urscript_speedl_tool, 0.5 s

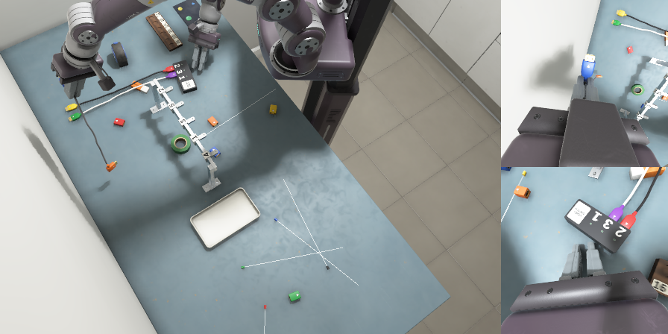R -115 1268 922, -23 76 -60, -93 1 37, 14. L -376 913 580, -39 92 -11, 72 38 58, 6. Base. Camera 1292, 5 92 39, 100 -5 0

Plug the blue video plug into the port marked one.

speedl(in_tool([0.000, 0.000, 0.000, 0.00, 0.00, 0.00]), a=5) # right
rq_move(216) # right
speedl(in_tool([0.209, 0.035, 0.051, 0.05, 0.15, 1.10]), a=5) # left
rq_move(255) # left
set_base([0.000, 0.000, 0.000])
